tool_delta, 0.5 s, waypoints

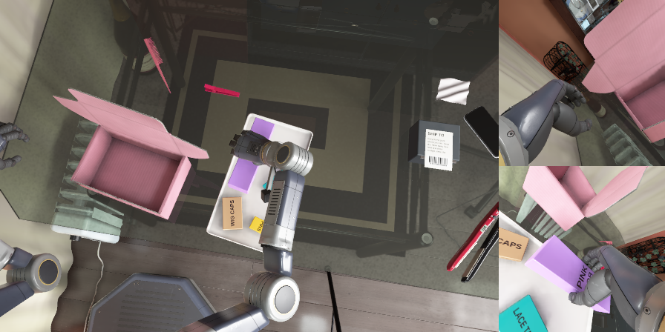R -7 1084 329, 5 98 21, -93 -3 36, 55, tips 15 7 124, 21 77 125, 4 78 125, -12 78 122, -28 74 109. L -558 916 297, 12 94 32, -33 34 -88, 35, tips 15 -22 124, 21 -72 126, 4 -72 125, -12 -73 122, -27 -75 109. Base. Camera 1919, -1 96 27, 100 1 0

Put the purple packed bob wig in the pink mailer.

R577515442498495538485t500511499i500492499m500496499r500499500l500500500 L500500500t500500500i500500500m500500500r500500500l500500500 B500500500
